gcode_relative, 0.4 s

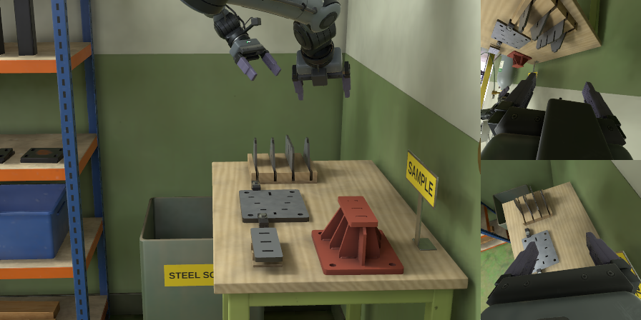R 467 -79 311, 23 64 -74, 97 -23 10, 94. L 374 436 270, 53 -58 -62, 75 66 2, 94. Base. Camera 210 -1540 594, 4 96 -29, 100 -5 0

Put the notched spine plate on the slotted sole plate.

T1 G91 G1 X0.0 Y0.1 Z0.3
M100 (base) 33.3 6.5 0.0
